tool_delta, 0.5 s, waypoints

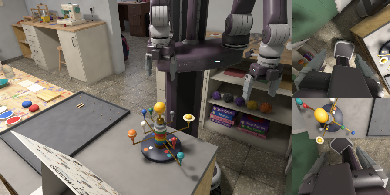R 40 340 741, 0 100 0, -89 0 45, 94. L 409 403 657, 0 100 0, -99 0 -14, 94. Base. Camera 621, -3 51 86, 100 6 0

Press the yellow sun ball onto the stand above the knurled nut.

done
